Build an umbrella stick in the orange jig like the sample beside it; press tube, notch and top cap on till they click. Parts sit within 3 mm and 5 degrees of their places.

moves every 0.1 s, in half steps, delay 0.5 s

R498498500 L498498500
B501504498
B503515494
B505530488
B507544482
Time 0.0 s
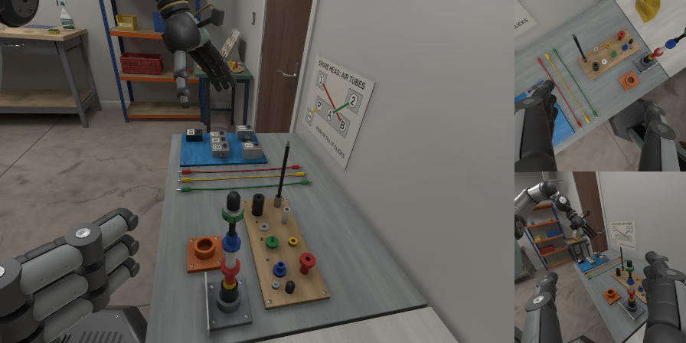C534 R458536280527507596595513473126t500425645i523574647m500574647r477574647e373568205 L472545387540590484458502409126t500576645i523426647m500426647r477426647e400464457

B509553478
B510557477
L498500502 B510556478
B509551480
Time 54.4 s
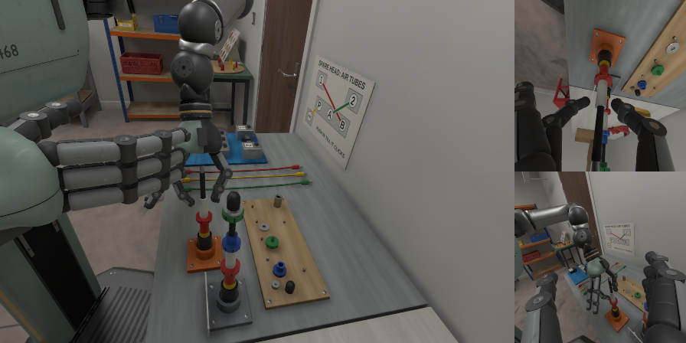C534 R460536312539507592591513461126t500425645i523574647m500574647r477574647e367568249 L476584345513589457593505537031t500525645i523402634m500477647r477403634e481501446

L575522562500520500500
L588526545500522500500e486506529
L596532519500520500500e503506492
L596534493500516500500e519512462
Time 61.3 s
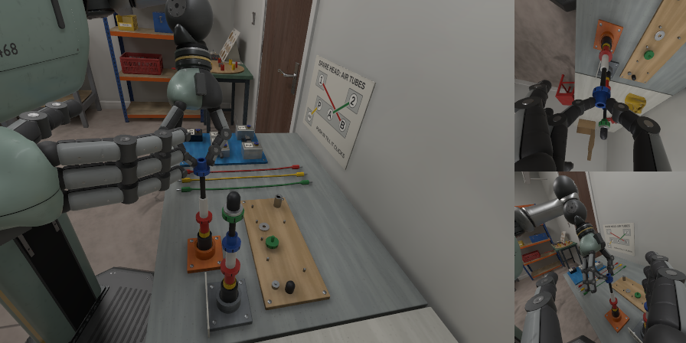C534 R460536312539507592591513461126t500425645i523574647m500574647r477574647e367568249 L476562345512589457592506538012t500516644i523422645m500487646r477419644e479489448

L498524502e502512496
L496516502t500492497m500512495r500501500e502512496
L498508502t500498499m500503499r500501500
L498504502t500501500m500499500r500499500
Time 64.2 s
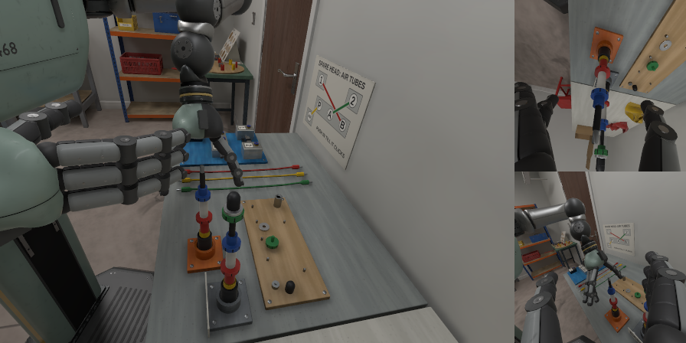C534 R460536312539507592591513461126t500425645i523574647m500574647r477574647e367567249 L476577348513589457592505538123t500571646i523401632m500430647r477398629e479499450

L549508536500498500500t500494499m500511497e484502529
L550512530500496500500t500493500m500512493e489498519
L554516522502494500500t500492500m500511489e498506504
L555522512502492500500t500491499m500510487e505514492
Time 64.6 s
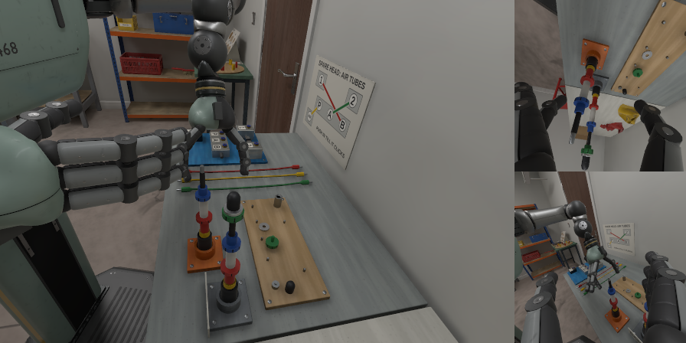C534 R460536312539507592591513461126t500425645i523574647m500574647r477574647e367567249 L482577359513589457592506538100t500561645i523401632m500443647r477398629e475500463

L550528500500492500500t500491496m500510490e511514481
Re502500498 L545534491500490500500t500491493m500510495e514518475
L541536481502488498500t500491490m500510498
L532540473502488500500t500490487m500506499
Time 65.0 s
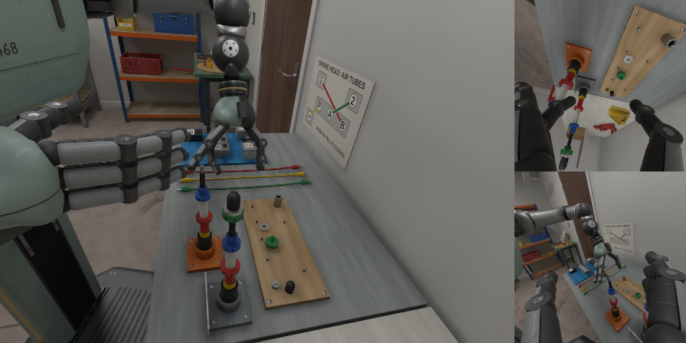C534 R460536312539507592591513461126t500425645i523574647m500574647r477574647e367568249 L493579367513589457592506540078t500554645i523401633m500458644r477398629e471500469

L528540468500488500500t500490489m500505499
L523544466500488500500t500491493m500503500
L519544466500490498500t500493497
L515546465500490498500t500494500
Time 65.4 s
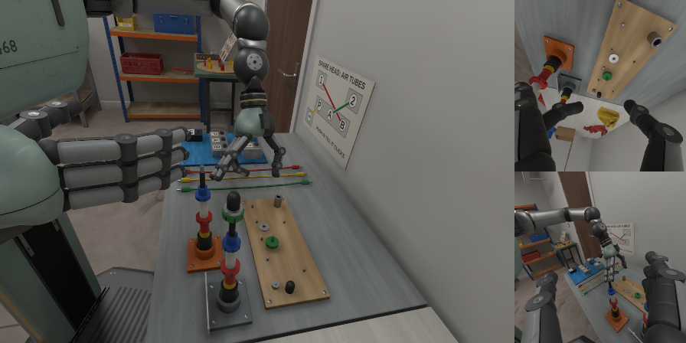C534 R460536312539507592591513461126t500425645i523574647m500574647r477574647e366567249 L505585367515590458589506545055t500544642i523401633m500471631r477398629e473503466

L512548467502490500500t500494501
L508552471502492500500m500502499r500500501
L506546479500494500500t500495499i500499499m500506497r500503503
L503538490t500498500i500496497m500499500r500499500
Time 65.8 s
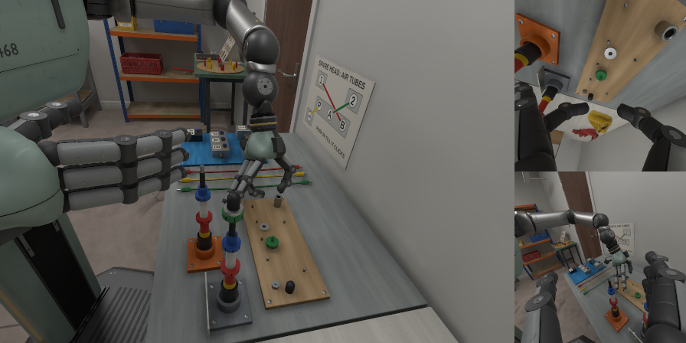C534 R460536312539507592591513461126t500425645i523574647m500574647r477574647e367568249 L512595360519590461584506553035t500531629i523401633m500478630r477398629e477509457

L500524498t500499499m500502499r500501500
Lt500500501m500497502r500499499
Lm500498501r500499499
Lr500496496
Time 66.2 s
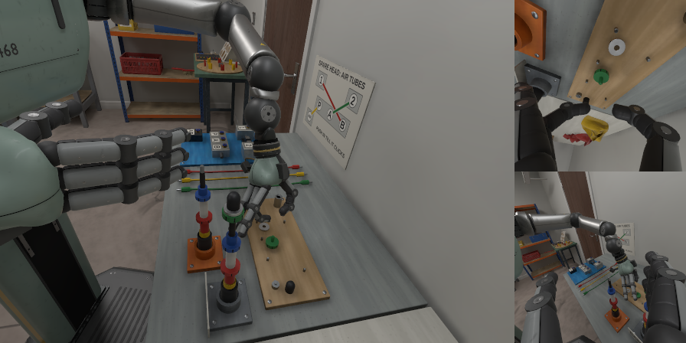C534 R460536312539507592591513461126t500425645i523574647m500574647r477574647e367568249 L516606353521591463581505559028t500525629i523401633m500479631r477398629e480516447

Lt500499500m500500501r500497497
L498506502500498500500t500498499m500502499r500498498
L498518502t500495498i500503502m500507497r500500499e500506496
L496528502t500498499i500501500m500502499r500497498e500510494
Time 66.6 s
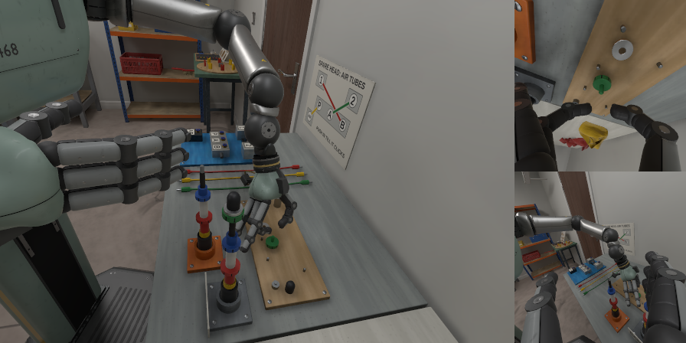C534 R460536312539507592591513461126t500425645i523574647m500574647r477574647e367568249 L516612351522591464580505560024t500523629i523398630m500481630r477400632e480520445

L496528502t500496499i500503502m500506498r500499499
L498526502t500500501i500497498m500499502r500496496
L500518502t500497501m500503502
L498510502t500496501m500503502
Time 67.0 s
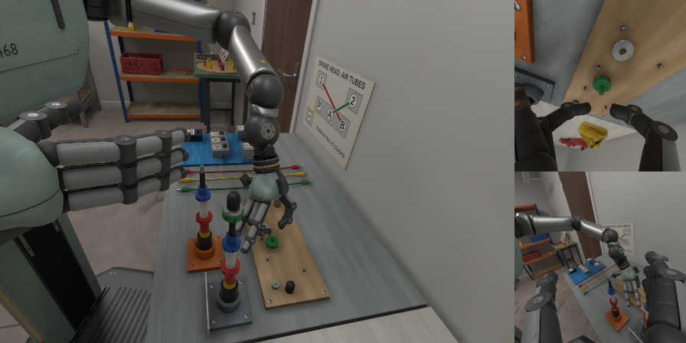C534 R460536312539507592591513461126t500425645i523574647m500574647r477574647e367568249 L516613351522591464579505561023t500522629i523398629m500480630r477400632e480520444

Lm500504500
Lt500496500m500505500
Lt500496500m500505500
Lt500496500m500505500
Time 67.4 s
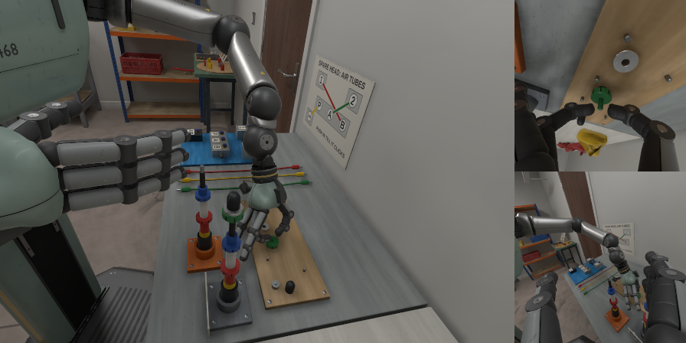C534 R460536312539507592591513461126t500425645i523574647m500574647r477574647e367568249 L516619351522591464579505561017t500519628i523398630m500484629r477399631e480523443

Lt500496500m500505500
Lt500499499i500501501m500503498
Lt500496496i500503503m500508494r500503503
Lt500493494i500506505m500513490r500506505
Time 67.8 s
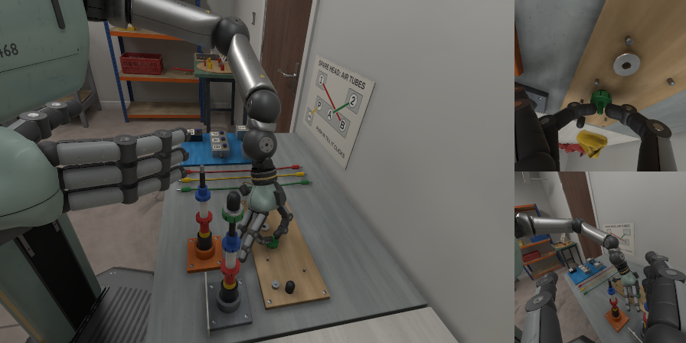C534 R460536312539507592591513461126t500425645i523574647m500574647r477574647e367568249 L516620351522591464579505561008t500515629i523397629m500489631r477398629e480524443

Lt500492494i500508506m500514491r500506505
Lt500492495i500507505r500506505
L498488500i500506505r500506505
L498472502i500507504r500507505
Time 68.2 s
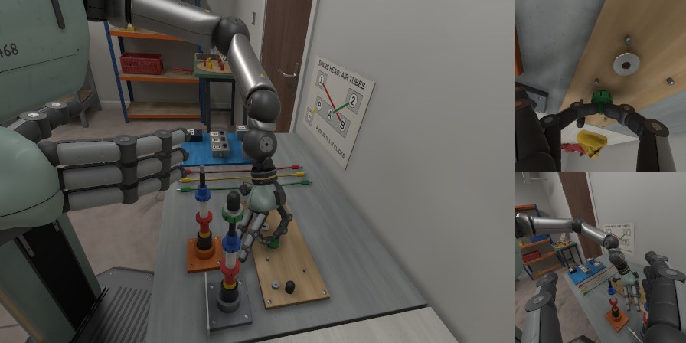C534 R460536312539507592591513461126t500425645i523574647m500574647r477574647e367568249 L516620351522591464579505561004t500513630i523397629m500491631r477398629e480524443

L498450502i500507504r500507505
L496432500i500507504r500507504
L492412499i500507504r500507504
L488396495i500507504r500506503e505440510
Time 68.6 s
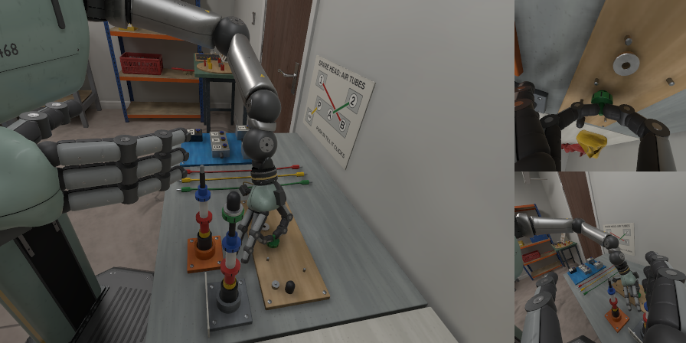C534 R460536312539507592591513461126t500425645i523574647m500574647r477574647e367568249 L516620351522591464579505561002t500512628i523406636m500492630r477404635e480524443

L485394493500502500500i500507504r500506503e504438504
L481394489r500506503e504440498
L473394486500502500500e502444494
L465398483500504500500e500442494
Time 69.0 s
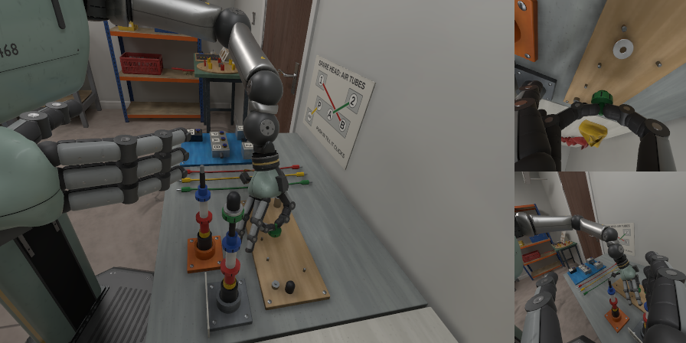C534 R460536312539507592591513461126t500425645i523574647m500574647r477574647e367568249 L516608351522590464579505561002t500512628i523413641m500492630r477412640e480519445

L454402481500504500500
L442408482500504500500
L427424486500504500500
L413440489500506500500
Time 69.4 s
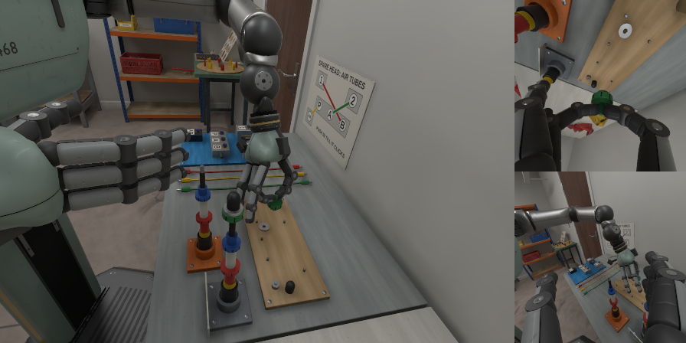C534 R460535312539507592591513461126t500425645i523574647m500574647r477574647e366567249 L512584349522590463580505560002t500512628i523421645m500492630r477419644e481506446

L403458495500506500500
L404478503498504500500e496476494
L420494506498504502500
L450506508
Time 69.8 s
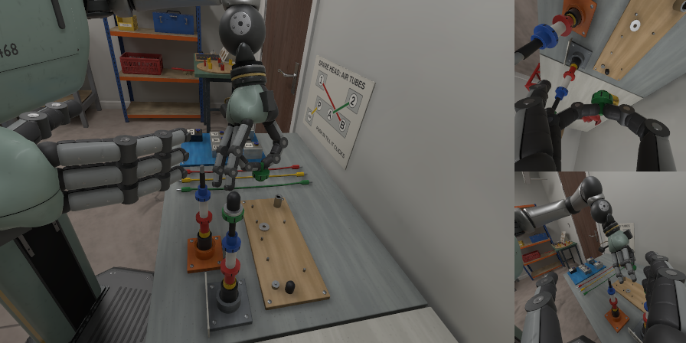C534 R460536312539507592591513461126t500425645i523574647m500574647r477574647e367568249 L502564344521590462582505558002t500512628i523421645m500492630r477421645e480494445

L472510506
L490506503500502500500
hold
hold
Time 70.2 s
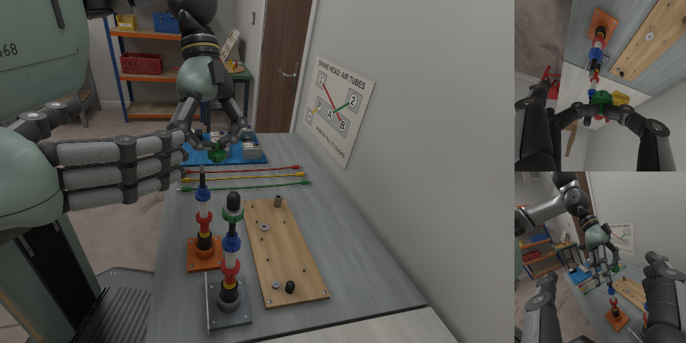C534 R460536312538507592591513461126t500425645i523574647m500574647r477574647e367568249 L481556343520590461584505555002t500512628i523421645m500492630r477421645e479487443

hold
L498506502
L498514504
L498518504
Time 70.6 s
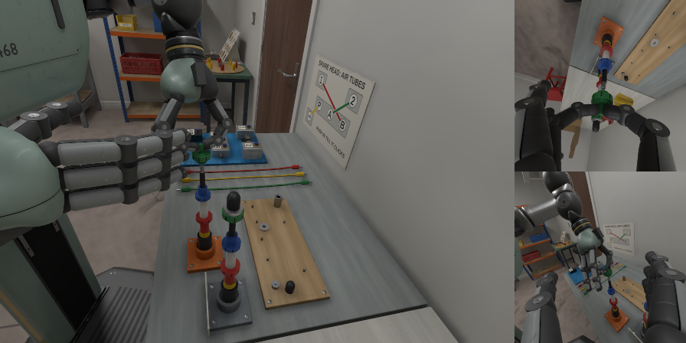C534 R460536312539507592591513461126t500425645i523574647m500574647r477574647e367568249 L477558344519590461584505553002t500512628i523421645m500492630r477421645e480487442

L498518502
L496518502
L498518502
L498520502
L498522502
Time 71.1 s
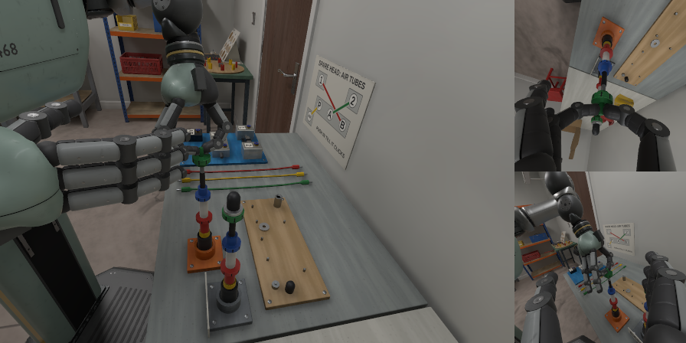C534 R460536312539507592591513461126t500425645i523574647m500574647r477574647e367568249 L477560344519590461584505553002t500512628i523421645m500492630r477421645e480488442

L496528504
L498534504
L498534504
L496530504502500504500
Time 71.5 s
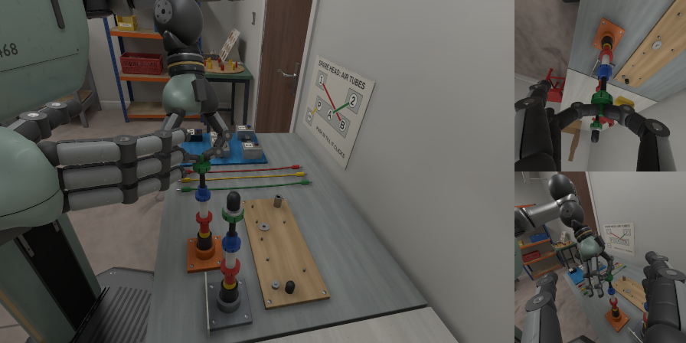C534 R460536312539507592591513461126t500425645i523574647m500574647r477574647e367568249 L477564344519590460584505553002t500512628i523421645m500492630r477421645e480491442

L496518504
L496504504
L496492502
L494482502
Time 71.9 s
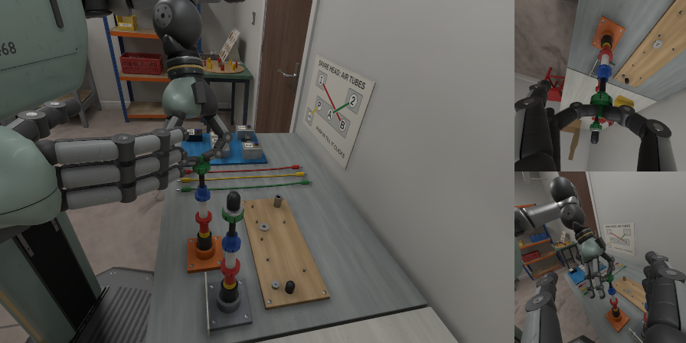C534 R460536312539507592591513461126t500425645i523574647m500574647r477574647e367567249 L477565343520589460584505554003t500512625i523421645m500491628r477421645e481492442

L494482502t500493497m500512493r500502501
hold
Lm500512492
Lm500513492
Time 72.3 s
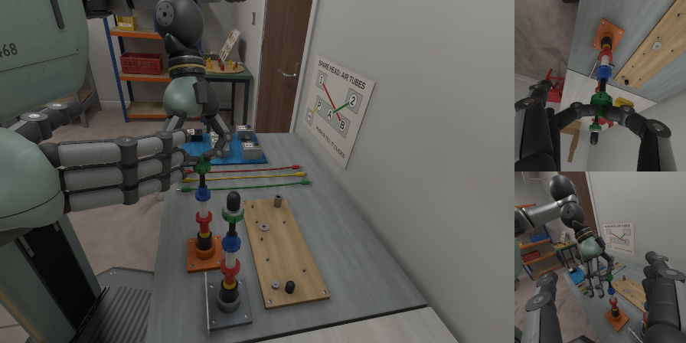C534 R461536312539507592591513461126t500425645i523574647m500574647r477574647e367568249 L477564344519590461584506554003t500512626i523421645m500492629r477421645e481492442

hold
L498502502t500492496
L498508502t500494497m500510494
Lt500498499m500504498
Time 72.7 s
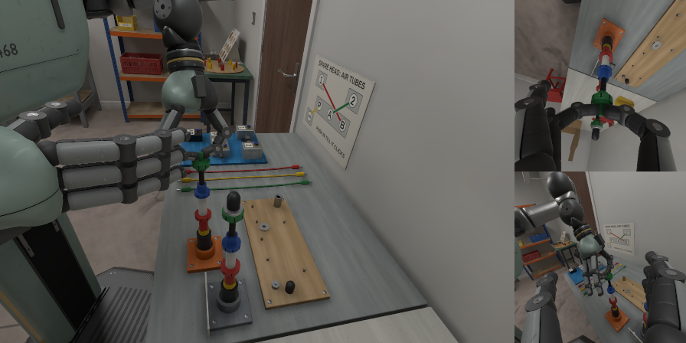C534 R460535312539507592591513461126t500425645i523574647m500574647r477574647e367568249 L476562344519590461584506553002t500512628i523421645m500492630r477422645e480490442

L498502502t500501500m500500499
L498496502m500499500
L498492502t500501500
Lt500501499m500499499
Lt500504499m500497499
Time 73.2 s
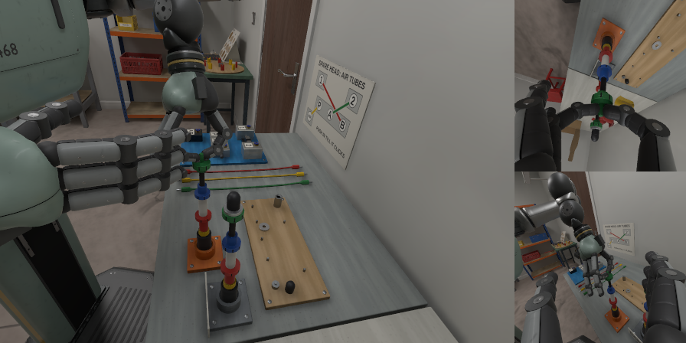C534 R460536312539507592591513461126t500425645i523574647m500574647r477574647e367568249 L477563344519590461584506554002t500512628i523421645m500492630r477423646e480491442

Lt500507500i500492496m500492500r500492496
Lt500507501i500486492m500491501r500486492
Li500483489r500486492
Li500485489m500496500r500487491
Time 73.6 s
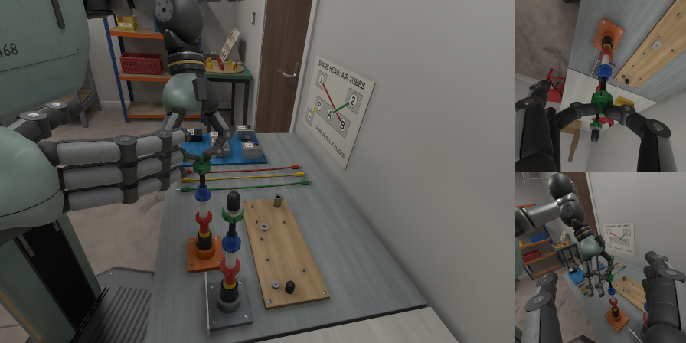C534 R460536312539507592591513461126t500425645i523574647m500574647r477574647e367568249 L477563344519590461584506554005t500514628i523421645m500491631r477423646e480491442

L496500504t500501501i500489492r500488491
Li500493494r500490492
hold
Li500498498r500496497
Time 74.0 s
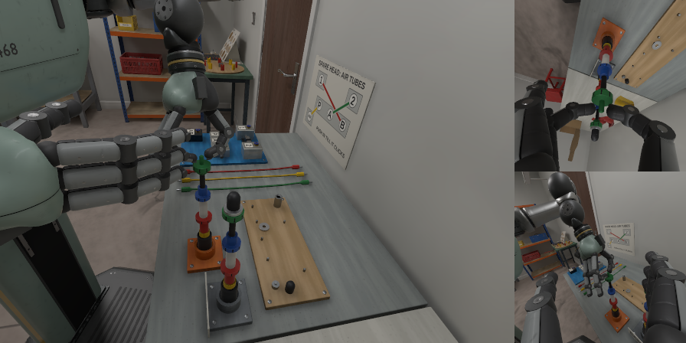C534 R460536312539507592591513461126t500425645i523574647m500574647r477574647e367568249 L477563344519590461584506554016t500519628i523415642m500485630r477416642e480491442

hold
hold
L495486514t500503500m500497500
L494472529502498502500t500507500m500493500
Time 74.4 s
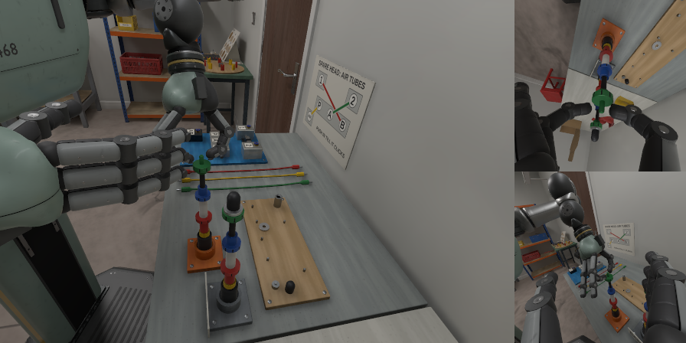C534 R460536312539507592591513461126t500425645i523574647m500574647r477574647e367568249 L476563344519590461584506554022t500521629i523400631m500481630r477401632e480491442

L510460547506496504500t500507500m500493500e481452538
L533456562510494505500e471436546
L559468566513492507500e473456546
L577490560513492509500e479470536
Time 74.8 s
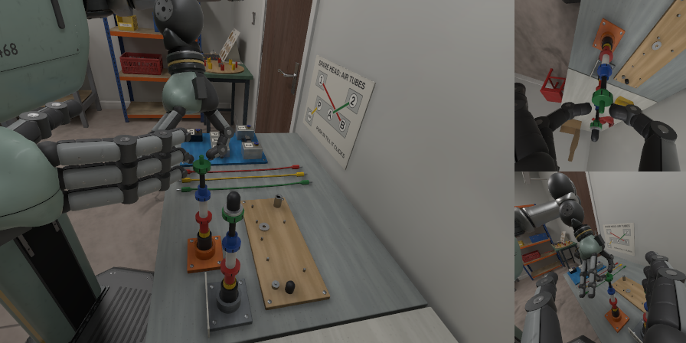C534 R460536312539507592591513461126t500425645i523574647m500574647r477574647e367568249 L476563344519590461584506554023t500521629i523398629m500481630r477397629e480491442

L586518552513494507500e489486517
L583540542511494507500e502506500
L571564533513492507500e515526485
L560580521513490507500
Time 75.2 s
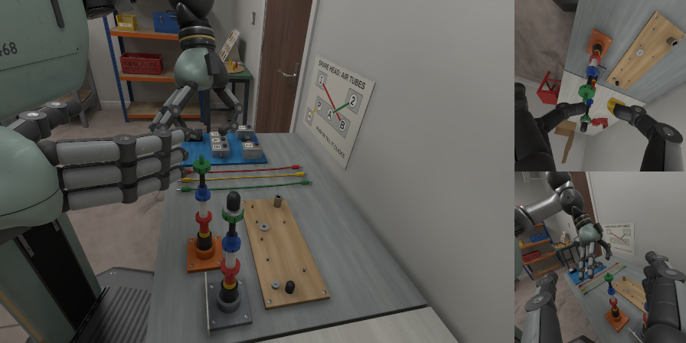C534 R460535312539507592591513461126t500425645i523574647m500574647r477574647e367567249 L481554355517592466582505557036t500527629i523398629m500474631r477397629e476482450

L545590513515490507500
L535600507517490509500
L522604500515490509500
L516606497515490507500
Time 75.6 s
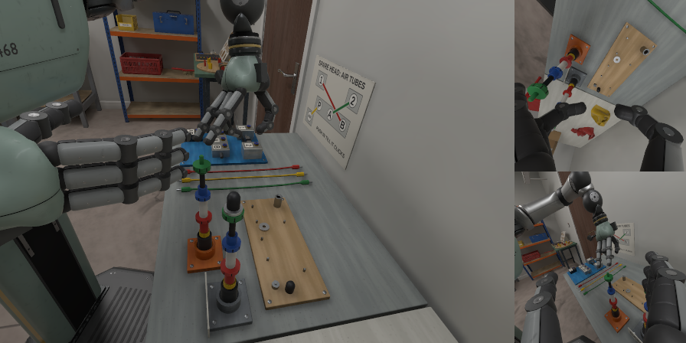C534 R460536312539507592591513461126t500425645i523574647m500574647r477574647e367568249 L500560366512596475579506562037t500528629i523398629m500473631r477397629e474479455

L510602495515492507500e517550433
L502602496513492507500e513552439
Re504502500 L500600496508494505500e508558447
L498592496506496504500
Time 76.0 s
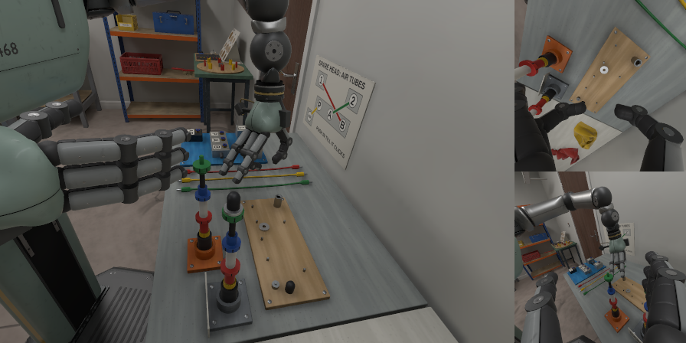C534 R460536312539507592591513461126t500425645i523574647m500574647r477574647e367567249 L509582368507599487573504568037t500528629i523398629m500473631r477397629e479488446

L498568498
L500540500
L498520502
L496504502
